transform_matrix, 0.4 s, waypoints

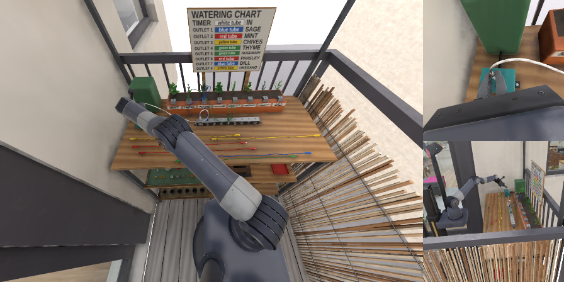R 659 551 123, 66 22 -72, 33 -94 0, 12. Base. Camera 14 151 697, 58 -3 -81, -4 -100 0
matrix: 0.677 0.327 0.659 0.659 0.238 -0.945 0.225 0.551 0.697 0.005 -0.717 0.123; gripper: 0.012
base: 0.000 0.000 0.000

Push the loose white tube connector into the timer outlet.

matrix: 0.670 0.334 0.663 0.660 0.234 -0.942 0.239 0.553 0.705 -0.005 -0.709 0.117; gripper: 0.000
